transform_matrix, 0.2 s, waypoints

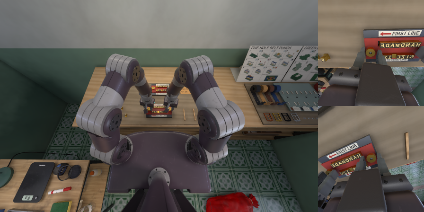R 372 -81 63, 0 0 -100, -22 -98 0, 35. L 372 80 63, 0 0 -100, -21 -98 0, 35. Base. Head 0 62. Camera 7 0 791, 47 0 -88, 0 -100 0
right matrix: 0.977 -0.215 0.002 0.372 -0.215 -0.977 0.001 -0.081 0.001 -0.001 -1.000 0.063; gripper: 0.035
left matrix: 0.978 -0.211 -0.001 0.372 -0.211 -0.978 0.002 0.080 -0.001 -0.001 -1.000 0.063; gripper: 0.035
base: 0.000 0.000 0.000
head: 0.000 1.083

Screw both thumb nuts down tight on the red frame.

right matrix: 0.949 0.316 0.006 0.371 0.316 -0.949 -0.001 -0.081 0.005 0.002 -1.000 0.063
left matrix: 0.949 0.315 0.001 0.372 0.315 -0.949 0.002 0.080 0.002 -0.001 -1.000 0.063
head: 0.001 1.080
